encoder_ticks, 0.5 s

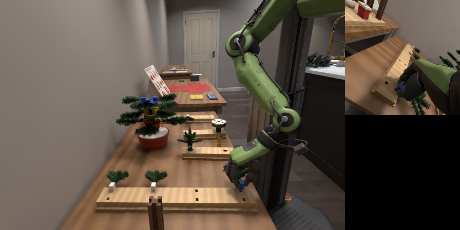R joints -30 31 80 -77 132, 100 -486 779, -6 -2 -100, -54 -84 5, 9, tips 15 34 124, 24 58 126, 6 58 125, -10 40 61. Torso joints 886. Base. Camera 422 -892 1170, -83 46 -32, 50 86 -5
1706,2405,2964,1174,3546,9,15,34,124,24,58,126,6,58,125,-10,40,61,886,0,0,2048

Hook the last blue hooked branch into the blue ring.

1682,2436,3077,1073,3522,0,17,53,117,22,49,122,6,48,121,-10,41,58,886,0,0,2048
